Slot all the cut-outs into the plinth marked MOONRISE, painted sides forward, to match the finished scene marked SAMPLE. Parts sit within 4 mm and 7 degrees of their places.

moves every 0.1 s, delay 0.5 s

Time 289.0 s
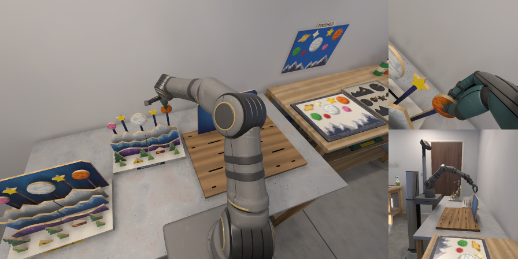C549 R467634402503600505474496596001t513532604i518545605m504546606e523564317 E482549

R501506500
R501506500
R501506500
R500507500
Rt502512496i499493497m500494497
R500503501
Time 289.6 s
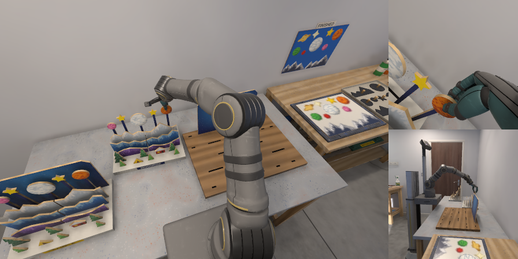C549 R467635402503600505474496596001t513532604i518545605m504546606e522565317 E482549

hold
R501500500
hold
hold
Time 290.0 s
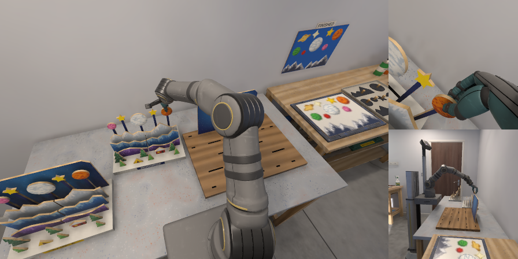C549 R467638402503600505474496596001t513532604i518546605m504546606e522565318 E482549

Rt501506499i499497499m500497499
Rt500499500i500501500m500501500
hold
Rt500499500i500502500m500502500
Rt500498500i500502500m500502500
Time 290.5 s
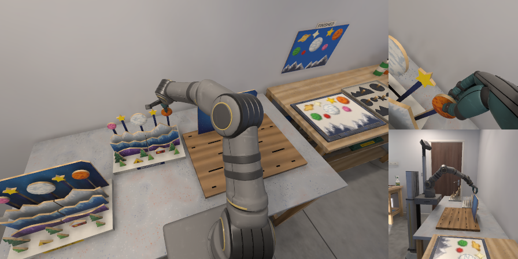C549 R467638402503600505474496596001t513532604i518546605m503545605e522565318 E482549

Rt500497500i500503500m500503500
Rt500495500i500505500m500507500
hold
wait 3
Ri500501501
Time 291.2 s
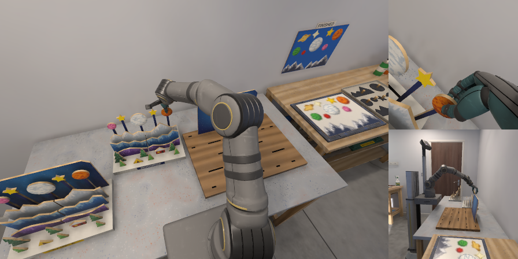C549 R467638402503600505474496596009t513528605i518550605m503549606e522565318 E482549

hold
hold
hold
hold
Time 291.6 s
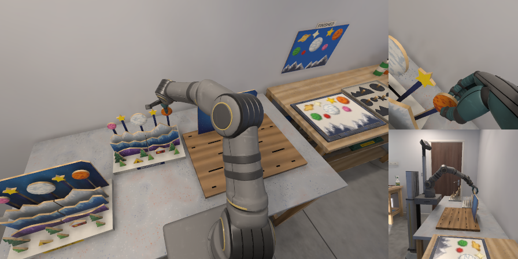C549 R467638402503600505474496596017t513525605i518553605m503554606e522565318 E482549

hold
hold
R500489500
R502480501
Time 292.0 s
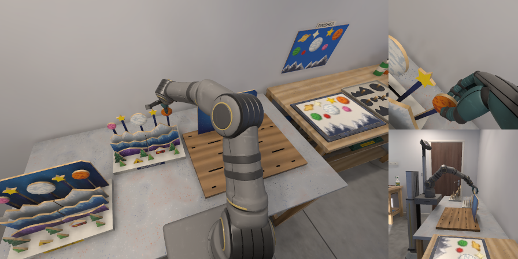C549 R467638402503600505474496596017t513525605i518554606m503555606e522565318 E482549

R508477503
R517482505499500500500
R532485509498499500500
R547487513
R558487516498499500500e532500499
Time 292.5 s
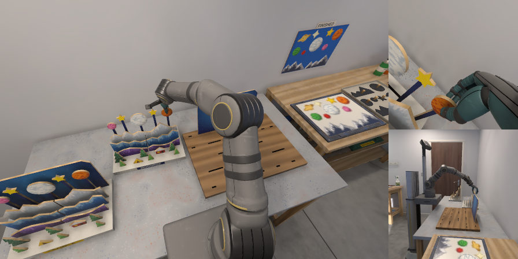C549 R467638402503600505474496596017t513525605i518554606m503555606e522565317 E482549

R562488516497499500500e534503500
R563488516496499500500e533507502
R563490516495499500500e531510503
R563493516493498500500e528516508
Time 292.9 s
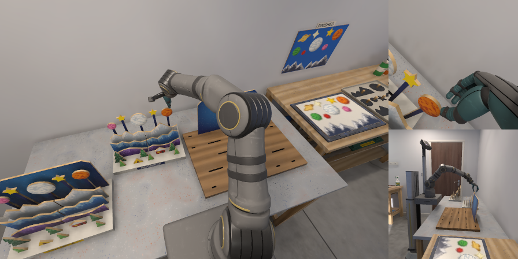C549 R473630404503600504473497596017t513525605i518554606m503555606e526563316 E482549

R563497516492498500500e525521512
R563500516494498500500
R562502517
R560502516
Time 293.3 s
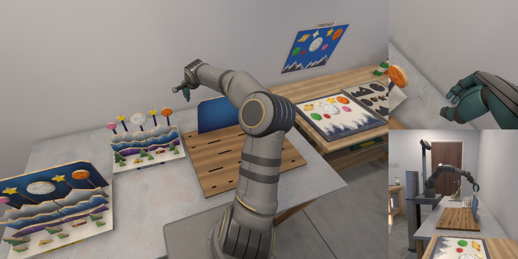C549 R495626409503600500472501596017t513525605i518554606m503555606e538564316 E482549

R554503515
R539506511
R523508506
R510506502
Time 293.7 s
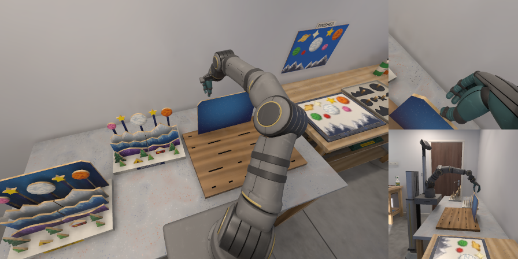C549 R518624415502600492470509595017t513525605i518554606m503555606e547571319 E482549

R503502501500500499500
hold
hold
hold
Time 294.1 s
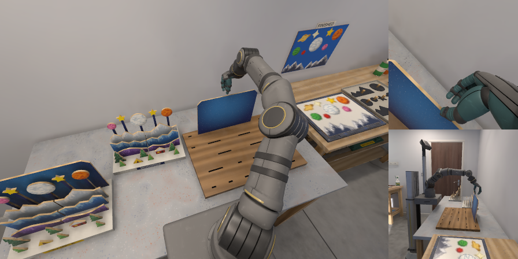C549 R538625420502600491469509595017t513525605i518554606m503555606e552579322 E482549

hold
hold
hold
R499500500
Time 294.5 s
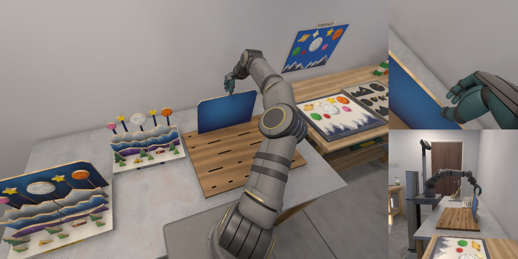C549 R541627421503600491469510595017t513525605i518554606m503555606e553580323 E482549

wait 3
R499508499
R499516498
R500521497
R501520497
R501513498
hold
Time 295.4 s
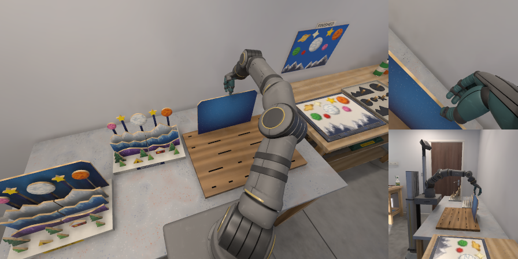C549 R541627421503600491469510595017t513525605i518554606m503555606e553580323 E482549

R500501500
Rt500504500i500495500m500496500
Rt500506500i500493500m500494500
Ri500492500m500494500
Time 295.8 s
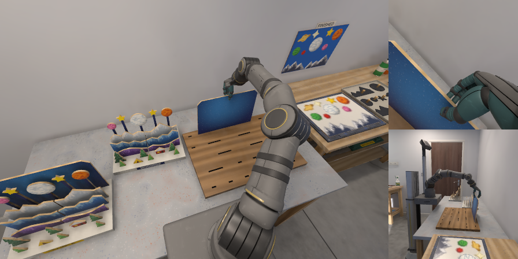C549 R541635420503600491469510595017t513525605i518554606m503555606e554580322 E482549

Rt500506499i500492499m501494499
Rt500505500i500493499m501494500
Rt499500500i500497499m500494500
Rt500503499i499496499m500500499
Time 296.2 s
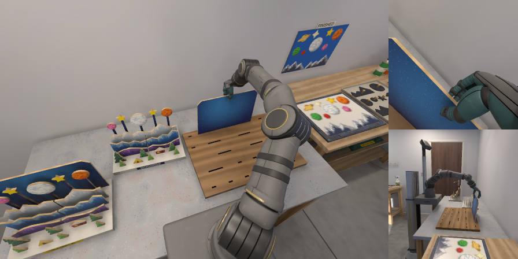C549 R541635420503600491469510595013t513526605i518552606m503553606e555580322 E482549

Rt500508497i499494497m500500498
Rt501512496
Rm500498499
Rt501510497
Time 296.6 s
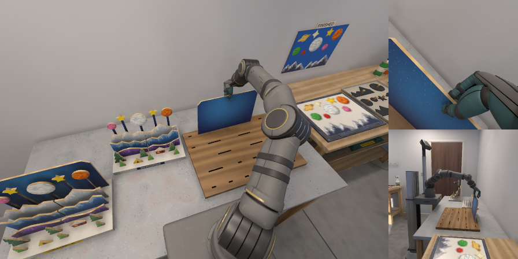C549 R541635420503600491469510595003t513530605i518545606m504546606e555580322 E482549

Rm500499500
R500498500
R500492500
R500486501
R498483501
R497485501
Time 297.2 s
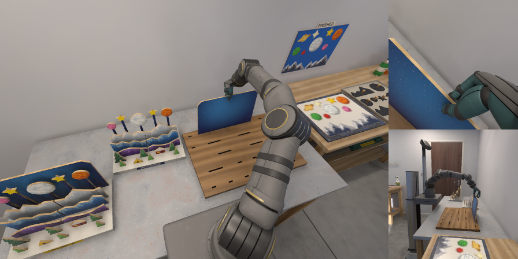C549 R541635420503600491469510595002t513529605i518543606m503545604e555580322 E482549

R494488501500501501500
R490488502501501501500
R482487503502501501500
R474487504503501501500e492496501
